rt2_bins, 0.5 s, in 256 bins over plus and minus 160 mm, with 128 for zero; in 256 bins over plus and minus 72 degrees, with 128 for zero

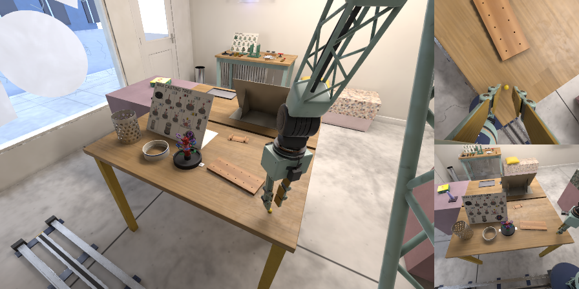R 513 16 67, 0 1 -100, 32 -95 -1, 34. Base. Camera 67 212 651, 80 1 -59, 2 -100 0

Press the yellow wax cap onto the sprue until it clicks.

0 128 128 120 128 128 128 205 128 128 128
